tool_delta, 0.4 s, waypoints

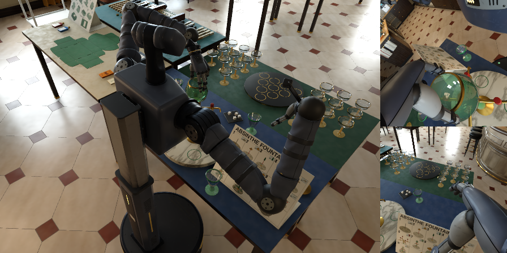R 356 672 753, -34 87 36, 73 0 68, 96, tips 15 -33 110, 21 126 110, 4 127 111, -13 127 107, -30 122 87. L 46 785 1106, 0 100 0, -45 0 89, 92, tips 15 6 124, 24 -100 126, 6 -101 125, -10 -41 66, -21 -39 60. Base. Camera 1193, 1 70 72, 100 -2 0

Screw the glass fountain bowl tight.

R500500500t499500499i500500499m500500500r500500500l500500500 L501499500500500477480t501487501i499506501m500507500r500500498l500500498 B500500500
